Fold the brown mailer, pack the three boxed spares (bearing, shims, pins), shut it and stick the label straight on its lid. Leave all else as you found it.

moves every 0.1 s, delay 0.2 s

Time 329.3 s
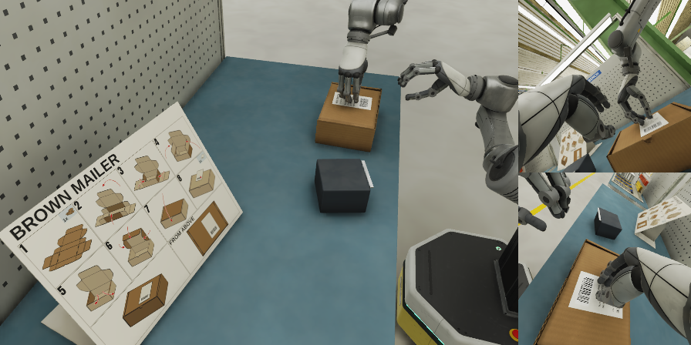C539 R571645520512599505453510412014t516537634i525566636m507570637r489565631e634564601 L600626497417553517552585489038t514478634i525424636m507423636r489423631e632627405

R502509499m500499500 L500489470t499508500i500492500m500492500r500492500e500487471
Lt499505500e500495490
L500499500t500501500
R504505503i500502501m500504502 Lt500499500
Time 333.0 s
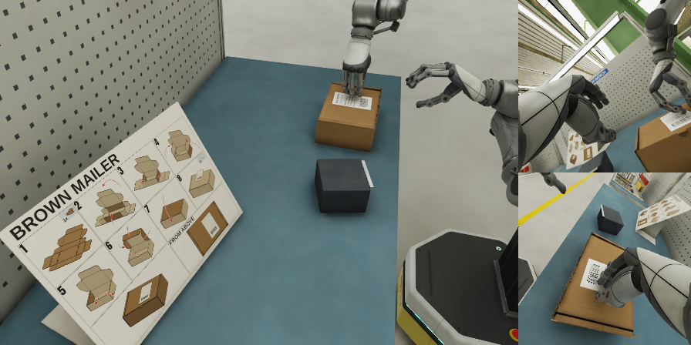C539 R575645530513599504454510412011t516537634i525564636m507565636r489565631e640563608 L600621482417553517551585489053t513484634i525415636m507415636r489414631e632620387

Ri500501500
Ri500502500m500504502 L500499501
hold
Ri500503501m500505503r500500501
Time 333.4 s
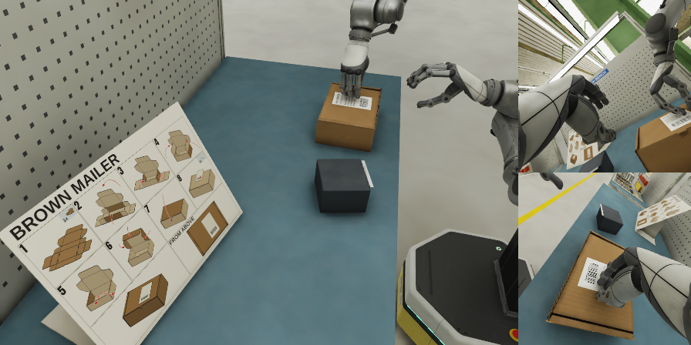C539 R574646530512599504454509412008t516537634i525562635m506561634r489564631e639564606 L600621482416552517551585489053t513484634i525415636m507415636r489414631e632620387

Rm500506504r500501501
Rm500507504
Ri500504502r500501501
Rm500508504
hold
Ri500504501m500509504 L500499501
hold
Ri500504501m501509505
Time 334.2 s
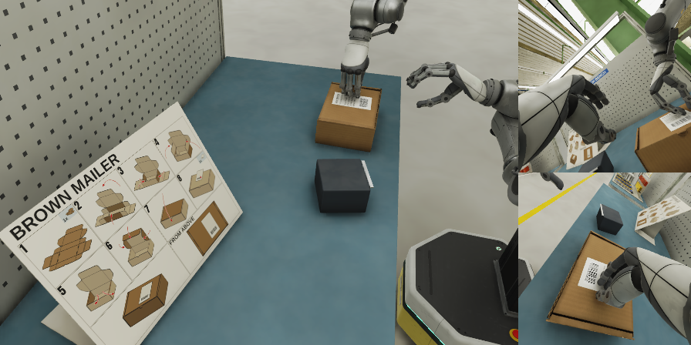C539 R574646530511599504454509412009t516537634i525563635m506562634r489565631e639564607 L600621482417552517551585489053t513484634i525415636m507415636r489414631e632620387

Ri500504501m501510505 L500498501
Ri500505501
Rm501511505
R502498502t500499500m500512505r500501500 L501499500
R504484503i501505501
R509472506t499497500i500504500m500514504r500503500e506482511
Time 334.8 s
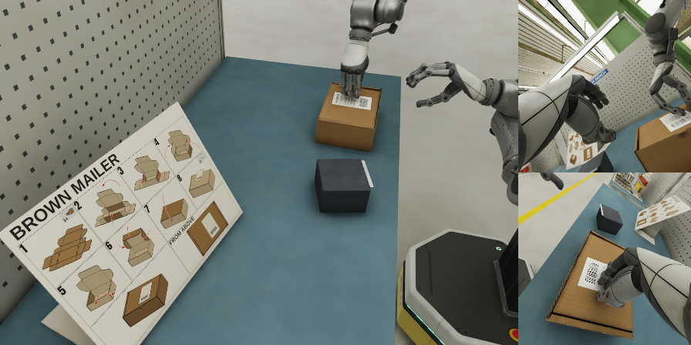C539 R574646530511599504454509412009t516537634i524564635m507562634r489565632e639564607 L600621482417553516551585489053t513484634i525415636m507415636r489414631e632620388

R519465512t499496500i500502499m500504499r500504500e513477518
R530467519t500497500i500499499m500496497r500502500e523476525
R538469526t499495500i500502500m500496497r500504500
R542472530t500497500i500501500m500497498
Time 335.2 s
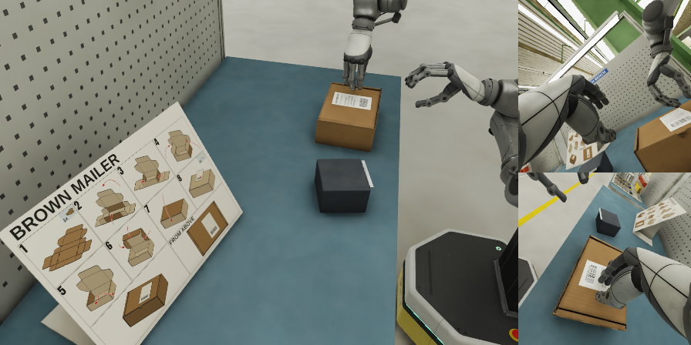C539 R577638533512599505453510412022t516535634i525570636m507576639r489568632e642557612 L600621483417553517552585489053t513484634i525415636m507415636r489414631e632620388

R543472531t499495500i500505500m500503499r500506500
R542473530t500498500i500502500m500501500r500502500
R543472530t499495500i500505500m500504500r500504500
R535478523t499493500i500507500m500506500r500506500
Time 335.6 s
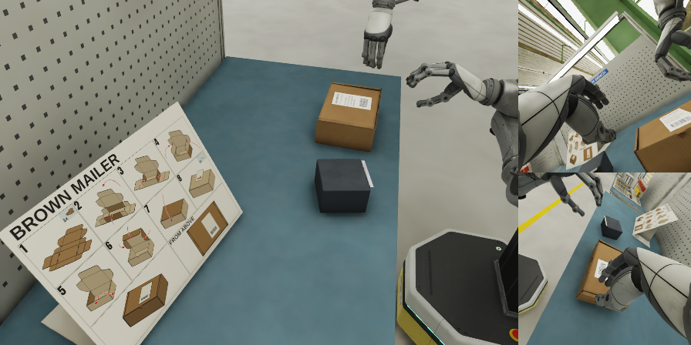C539 R593626545511599505453509412025t515530634i525571635m507572635r489572632e657547624 L600621483417553517551585489053t513484634i525415636m507415636r489414631e632620388

R519488511t498490500i500510500m500510500r500510500
R505496502t498490500i500511500m500511500r500511500
Rt499491500i500509500m500510500r500510500
Rm500506500
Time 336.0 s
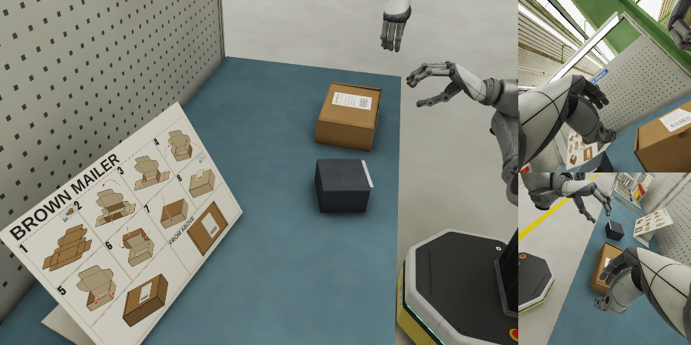C539 R606618554511599504453509412040t514523634i525579635m507579635r489579632e672539631 L600621483416552517551585489053t513484634i525415636m507415636r489414631e632620388

hold
hold
R503498499
hold
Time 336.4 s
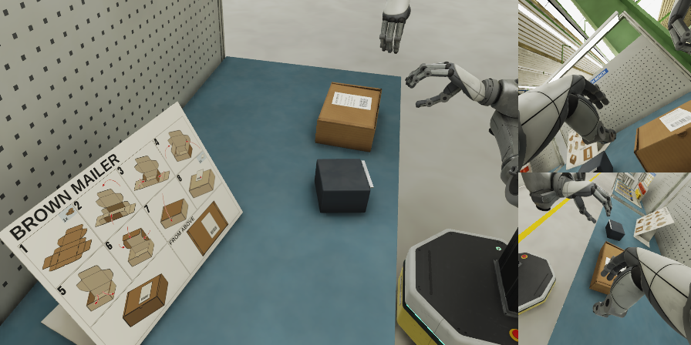C539 R605618554512599505454510412058t513514634i525588635m507588635r489589632e672539631 L600621483417553516552585489053t513484634i525415636m507415636r489414631e632620388

hold
hold
hold
hold
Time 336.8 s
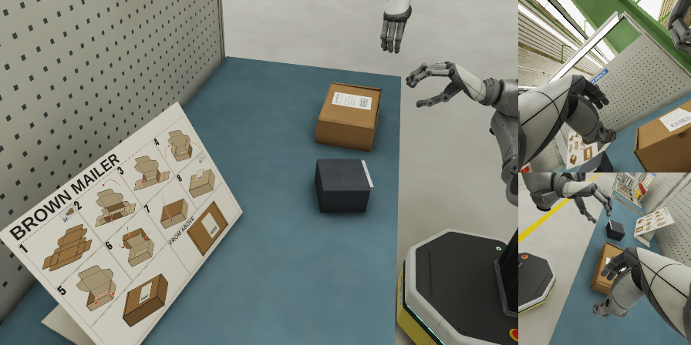C539 R606618554512599505453510412058t513514634i525588635m507588635r489589632e672539631 L600621483417553516551585489053t513484634i525415636m507415636r489414631e632620388

hold
hold
hold
hold
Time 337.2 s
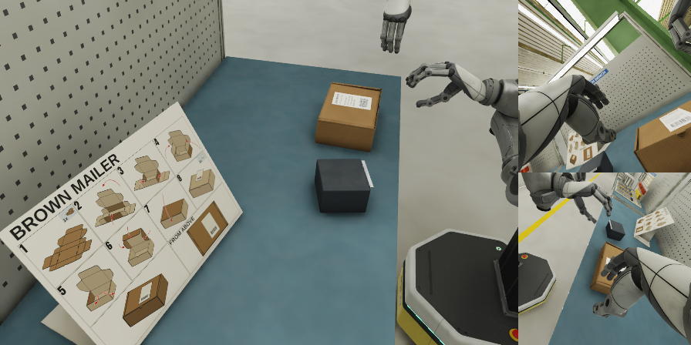C539 R606618554512599505454510412058t513514634i525588635m507588635r489589632e672539631 L600621483417553516551585489053t513484634i525415636m507415636r489414631e632620388

hold
hold
hold
hold
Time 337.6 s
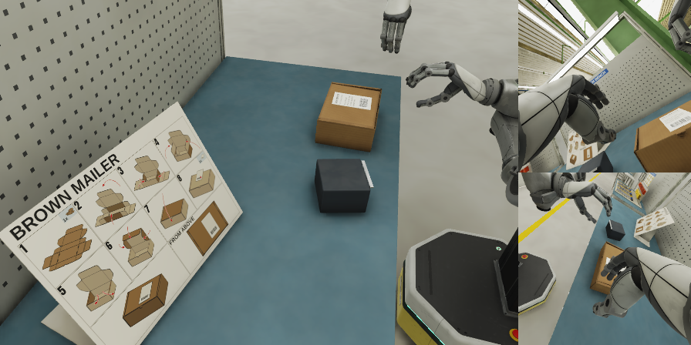C539 R606618554512599505454510412058t513514634i525588635m507588635r489589632e672539631 L600621483417553516551585489053t513484634i525415636m507415636r489414631e632620388

done
